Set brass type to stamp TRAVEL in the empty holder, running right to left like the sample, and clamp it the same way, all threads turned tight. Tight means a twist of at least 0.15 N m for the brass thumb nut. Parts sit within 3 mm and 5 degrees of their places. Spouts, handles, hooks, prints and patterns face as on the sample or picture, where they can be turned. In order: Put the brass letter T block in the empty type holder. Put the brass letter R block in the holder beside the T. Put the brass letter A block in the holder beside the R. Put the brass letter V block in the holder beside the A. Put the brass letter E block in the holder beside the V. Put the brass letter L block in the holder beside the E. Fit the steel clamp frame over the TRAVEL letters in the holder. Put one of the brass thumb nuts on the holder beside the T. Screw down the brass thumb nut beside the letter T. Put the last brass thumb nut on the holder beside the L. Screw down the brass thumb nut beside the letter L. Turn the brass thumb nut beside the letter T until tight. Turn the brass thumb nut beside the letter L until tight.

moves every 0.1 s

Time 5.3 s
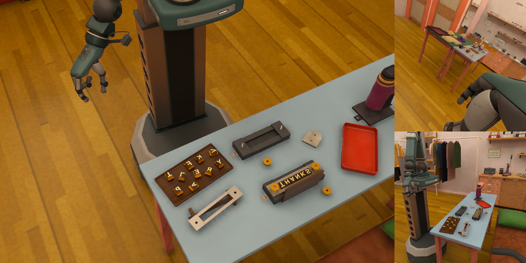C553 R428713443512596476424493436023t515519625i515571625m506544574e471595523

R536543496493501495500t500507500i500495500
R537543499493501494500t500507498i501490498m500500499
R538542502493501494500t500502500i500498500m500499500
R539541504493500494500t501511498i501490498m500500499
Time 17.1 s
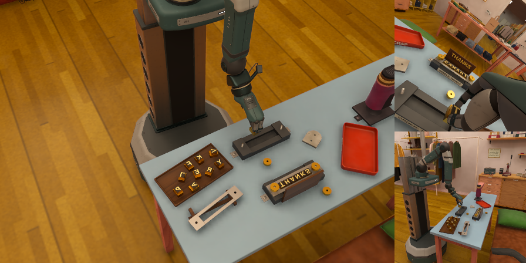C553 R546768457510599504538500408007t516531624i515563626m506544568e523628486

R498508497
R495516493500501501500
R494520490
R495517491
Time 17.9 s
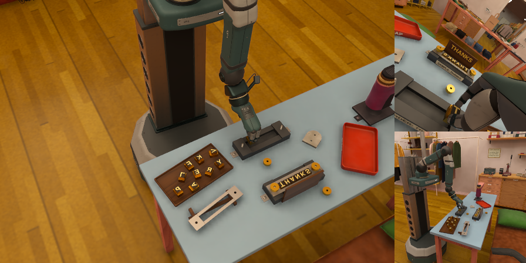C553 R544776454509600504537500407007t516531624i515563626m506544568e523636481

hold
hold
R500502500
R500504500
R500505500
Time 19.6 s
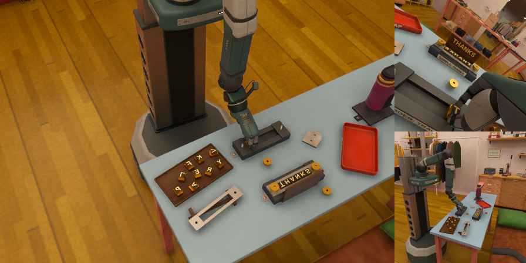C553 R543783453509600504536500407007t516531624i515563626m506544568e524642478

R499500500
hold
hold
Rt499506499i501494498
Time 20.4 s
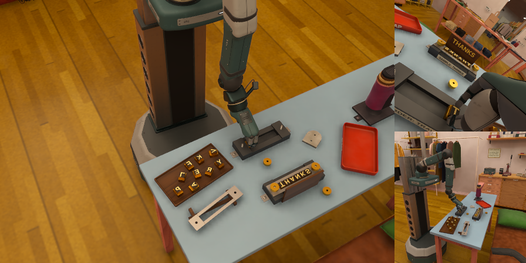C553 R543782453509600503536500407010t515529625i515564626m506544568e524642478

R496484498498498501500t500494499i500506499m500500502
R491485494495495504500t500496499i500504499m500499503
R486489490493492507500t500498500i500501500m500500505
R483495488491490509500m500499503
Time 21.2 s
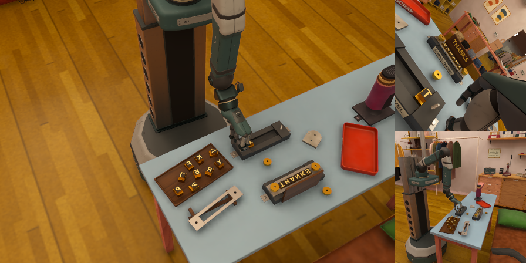C553 R531776444489597480559490420015t516526624i515568625m507543574e517638476

R480502488490490512500
R480502488490490512500
R481502487490490512500
R481503487490491513500
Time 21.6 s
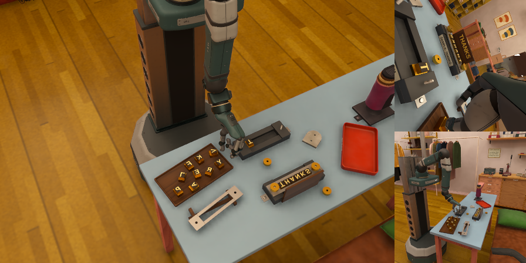C553 R523777438477590463572491431015t516526624i515568625m507543574e513642473

R481503488490491513500
R481502488491491513500
R481502488491492513500
R483502489492493512500
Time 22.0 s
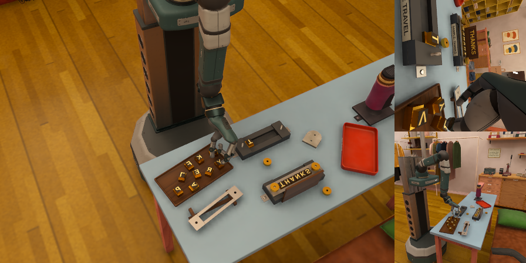C553 R515777432466579448581496441015t516526624i515568625m507543574e509646470

R485503491493494511500
R491502494496496507500
hold
hold
hold
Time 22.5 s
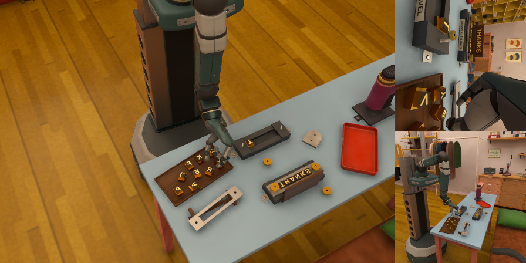C553 R512778430462573443584500445015t516526624i515568625m507543574e507648468

R496507496500501500500
R493514493500502500500
R494517494500502500500
R497514497
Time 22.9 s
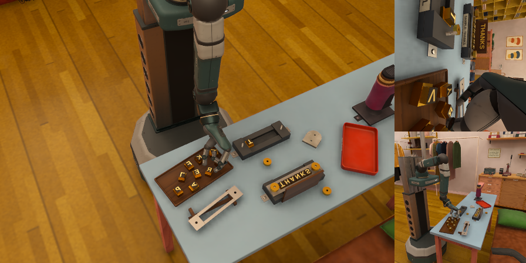C553 R510782428461573444583500444015t516526624i515568625m507543574e506653466

R499508499
hold
hold
R500500500
Rt500504500i500496500
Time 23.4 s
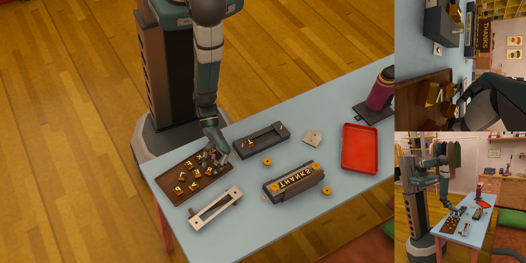C553 R509785428461573444582500443015t516526624i515568625m507543574e506655466

hold
Rt500504500i500495500
Rt500501500i500499500
Rt500501500i500499500
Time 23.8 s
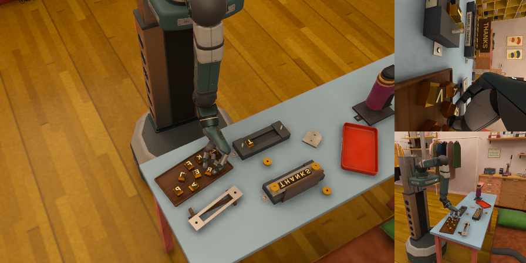C553 R509785428461573444582500443009t516529624i516564625m507543574e506655466

Ri500499500
R500500500501501499500t500499500i499500500
R500500499504503497500t500501500i500499500
R500499498508507494500t499501500
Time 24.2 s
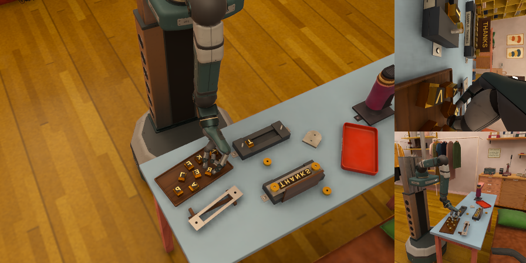C553 R509785428461575446581500442009t516529624i515564625m507543574e505654466

R500498497510510491500
R500498497511512490500
R499498497511513490500
R499499497511513489500
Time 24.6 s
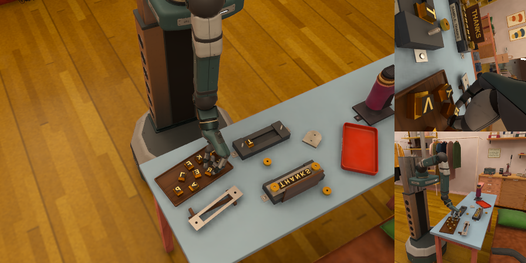C553 R509785427465587465571500430008t515530624i516563626m507543574e504649467

R499499498510514489500
R499499498509515489500
R499498497507515489500
R498499498507515489500
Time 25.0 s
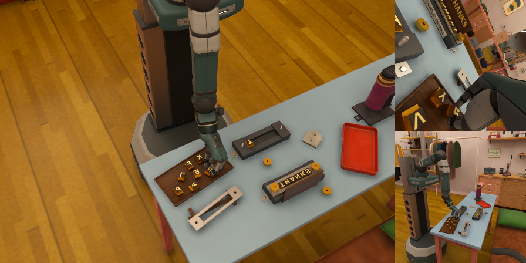C553 R509784427474595483555500416008t515530624i516563626m507543574e502646468

R498499499506515489500
R498499498505516489500
R498500498504516489500
R498500499504516489500
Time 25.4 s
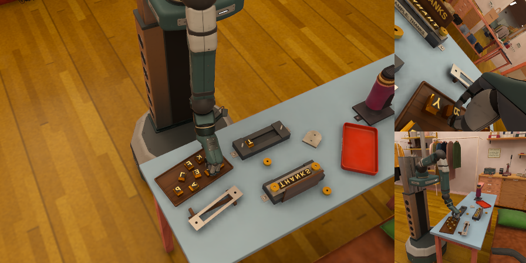C553 R509784427487599495534500406008t515530624i516563626m507543574e500645468

R498500499503516489500
R497499499502516489500
R497500500501517489500t501501500
R498500500501517489500
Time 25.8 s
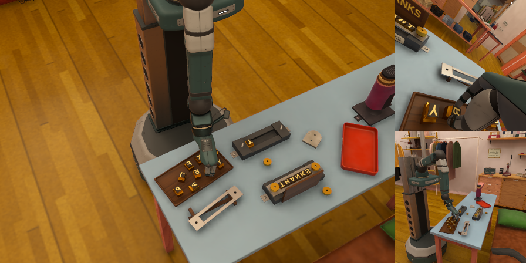C553 R509784427503600500511500401008t515530624i516563626m507543574e498645468

R498500500501516489500
R498500500500516489500
R497500501498516488500
R497501501498516488500i499499500
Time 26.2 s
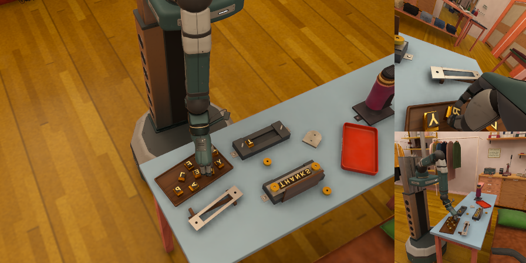C553 R509784427520598497487500401008t515530624i516563626m507543574e497646467

R497501502497516488500
R498501502496515488500
R498501502495515487500
R498501502495514487500t499500500
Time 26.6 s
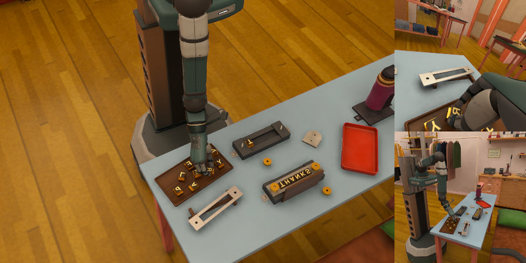C553 R508784427536592486466499406008t515530625i515563626m507543574e496649466

R498502502494514487500i500499499
R498502502493513487500
R498502503492512486500
R498502503491512486500
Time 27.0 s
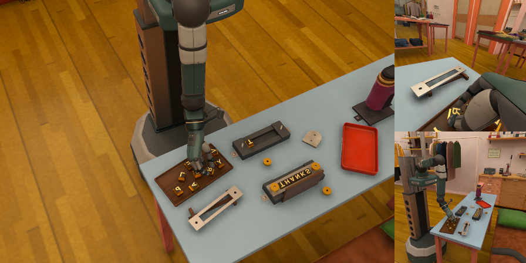C553 R508785427549582470449500414008t515530625i515563625m507543574e495656464

R498502502490511486500
R498502502490510486500
R499502502490508488500t501501499
R499502502491506490500
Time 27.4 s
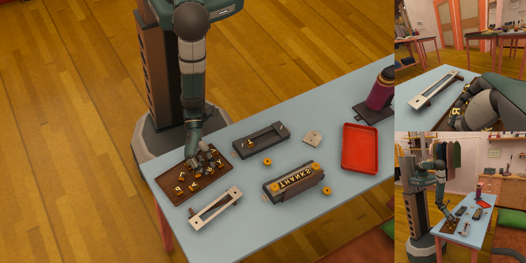C553 R508785427558566453437500422008t515530624i515563625m507543574e495665462

R499502502494503494500
Ri500501500
R500500500500500499500m500500499
hold
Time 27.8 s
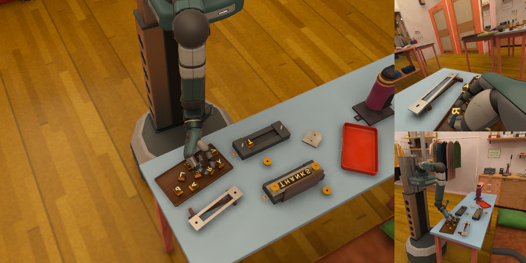C553 R508785427560560448435500424008t515530624i515563625m507543574e495669462

R500500500500500500500
R500499500500500501500m500500499
R500498499503498504500t500500501
R501496498507495508500t500498500i500502500m500500501
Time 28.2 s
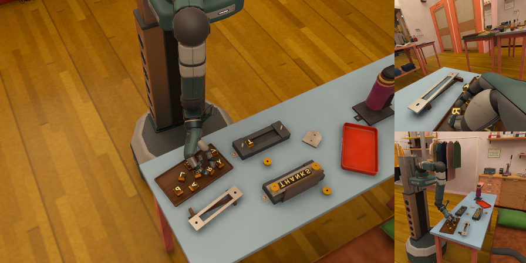C553 R508785427559564451436500423008t515530624i515564625m507543573e495668462

R501493498510492513500t500497500i500503500
R501492498512489516500
R502492497513486518500
R503493497513484519500
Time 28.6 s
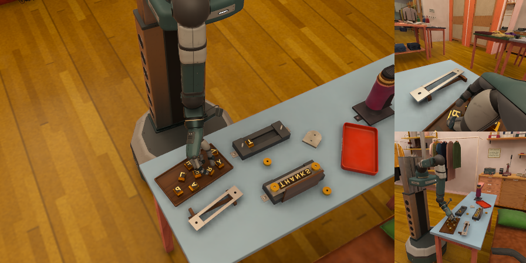C553 R508783427548583472450499413012t515527624i515566625m507543574e495655464

R503494498511482519500
R503496498509481519500
R503497498507480518500
R503497497505479518500
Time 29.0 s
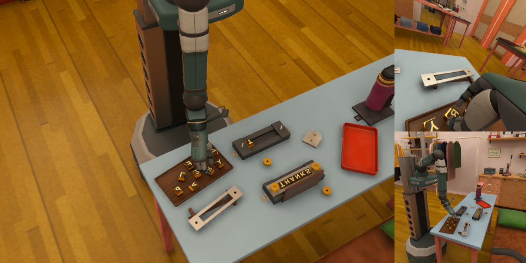C553 R508782427528596493476500403012t515527624i515566625m507543574e496645467

R503498498503478517500
R503499499502478517500
R504500499501477516500
R504499499500477516500
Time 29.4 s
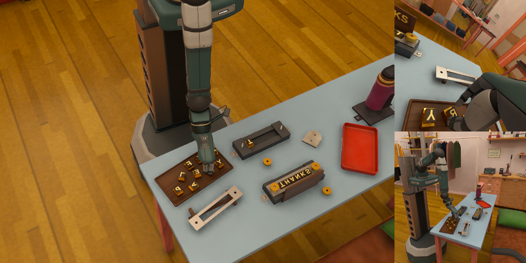C553 R509781427505600500508500400012t515527624i515566625m507543574e498642469

R503499500498477516500
R503500501496477516500
R503501502495477515500
R503502502494478515500
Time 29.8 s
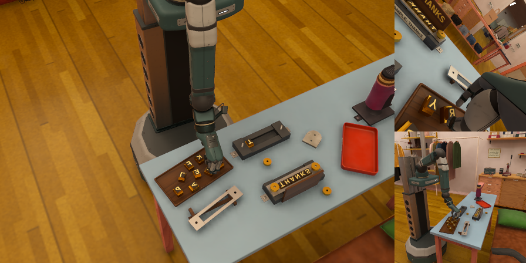C553 R509781427483598492541500409012t515527624i515566625m507543574e500642469

R503502503493478515500
R503503503491478515500
R502503503489479515500
R501504504488480515500
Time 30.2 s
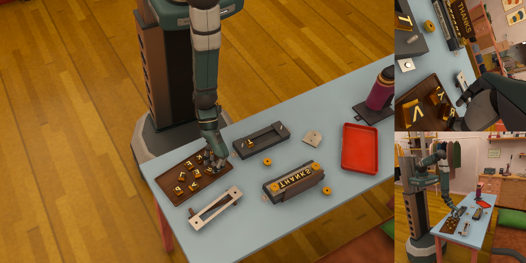C553 R509782427468590471567500425012t515527624i515566625m507543574e503645469

R501505504486482514500
R502506503486484513500
R501507503487487511500
R500507502490491508500
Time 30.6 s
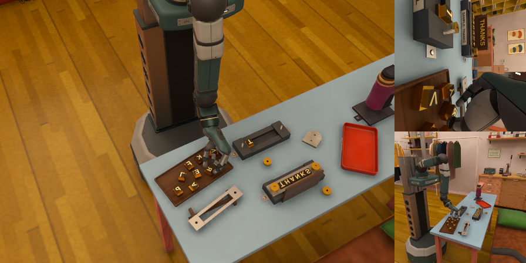C553 R509784428462576447581500441012t515527624i515566625m507543574e505652467

R500505502494495504500
hold
R500500500
R499500500500500500500
Rt500502500i500498500
R500500500t500501500i500501500m500500499
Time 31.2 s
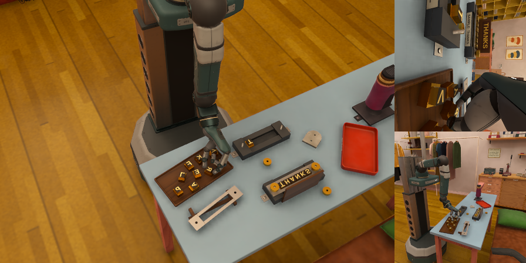C553 R509785428461573444582500443011t515528624i516566625m507543574e506656466

Rt500502500i500498500m499500500
Rt500500501i500501500
Rt500500501m500500499
Rt500501500i499500500
Ri500499500
Ri500499500
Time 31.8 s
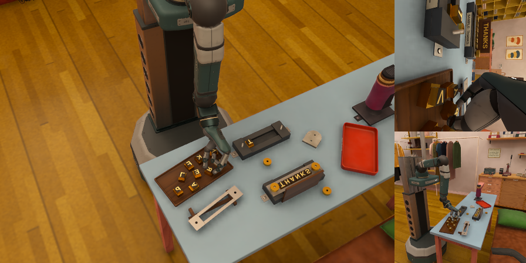C553 R509785428461573444582500443010t515529624i515565625m506543573e506656466

R500500500501501500500
R500499499504503497500
R499498498507506495500
R499498497509509492500
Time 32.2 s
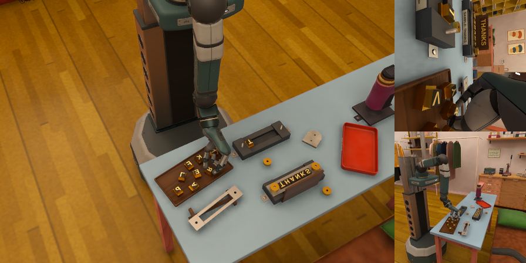C553 R509785428462579451579500439010t515529624i516565625m506543573e505653466

R499499497511511491500
R500498497511511490500
R499498498510512490500m500500501
R499498498509513490500
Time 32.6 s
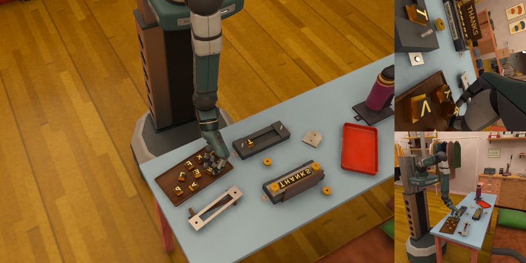C553 R509785427467590470567500426010t515529624i516565625m506543573e504648467

R499499498508513490500m499500500
R499499498507513490500m500500499
R499499498507514490500t500501500
R498499498506514490500
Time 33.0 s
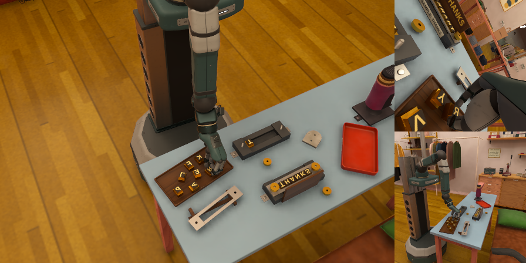C553 R509784427476596485552500414010t515530624i516565625m506543573e502646468

R498500498506514490500
R498500498505515490500
R498499498504515490500
R498499499503515490500
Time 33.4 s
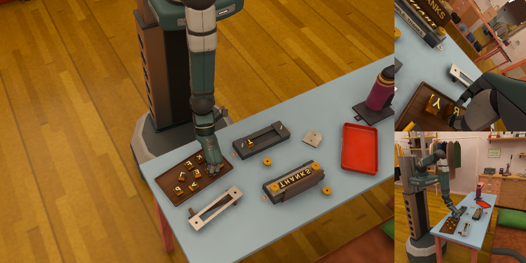C553 R509784427489599496532500405009t515530624i516565625m507543573e500645468

R498500499503515490500
R498500500502515490500
R498500500502515490500
R498500500501515490500
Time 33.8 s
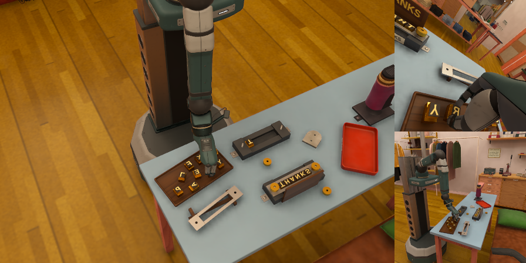C553 R509784427503600501511500401009t515530624i516565625m507543573e499645468

R498500500500515490500
R498500500500513491500
R498500500500511492500
R498500500500507495500
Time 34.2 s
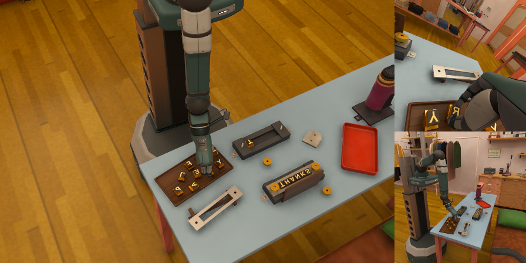C553 R509784427516599499493500400009t515530624i516565625m507543573e497646467

hold
hold
hold
R501500500t500503499i500497499m500500499
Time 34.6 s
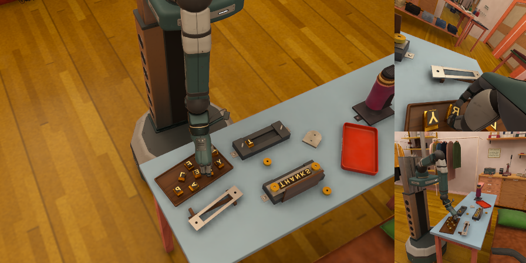C553 R508784427516599499492500400009t515530624i516565625m507543573e497646467

R501500499t500504499m500500497
hold
R500498499m500500497
R500490500m500500498
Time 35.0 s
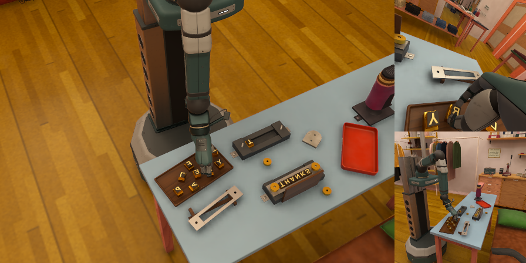C553 R509784426516599499492500400008t515531624i515564625m507543569e497646467

R502480501m500501498
R509471506500497500500
R519469513500495500500
R531479522500492500500i500497500
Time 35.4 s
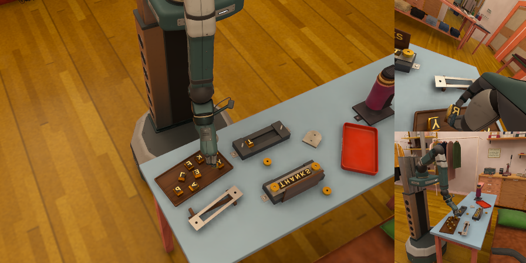C553 R514773430516599499497500400008t515531624i515564625m507544568e499636472

R540492528500489500500
R545499531500487500500
R545500532500487500500t500503499
R545500532500487500500i501496499
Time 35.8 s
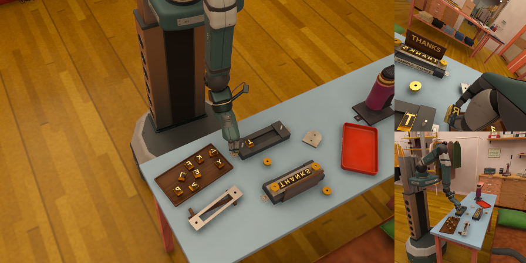C553 R531772443516599502515500401008t515531624i515564625m507544568e511633476

R544500530500488499500
R540500527500489499500
R533501524500490500500
R524505518500492500500
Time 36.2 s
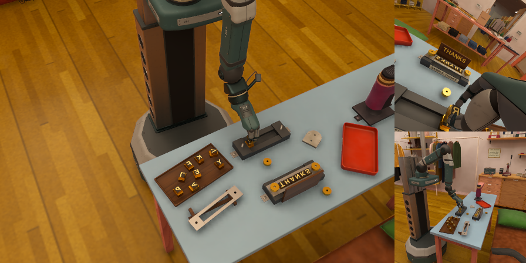C553 R545773454515599504530499405008t515531624i516564625m507544568e522633481

R517509511501495500500
R509508505
R504503502
hold
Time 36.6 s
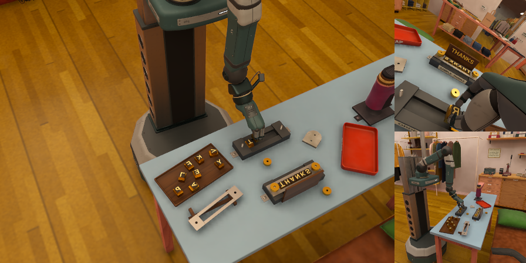C553 R549775456515599506533500406008t515531624i516564625m507544568e526636482

hold
hold
R499501500500502498500
R497503500500503497500
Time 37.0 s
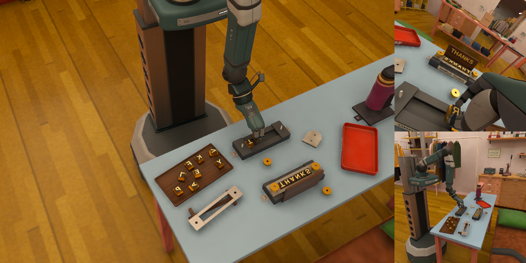C553 R549776456517598505531500405008t515531624i516564625m507544568e526636482

R497505500
R499506500500501499500
R500505500
R500505500
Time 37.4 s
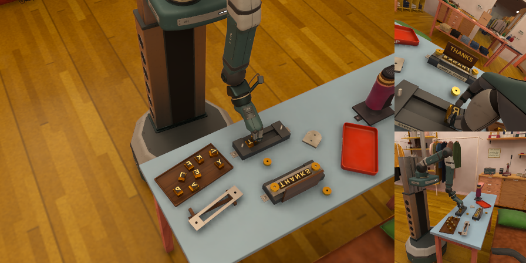C553 R548778456518598505529499404008t515531624i516564625m507544568e526639481

R499506500
R499506500
R500505500
R500505500
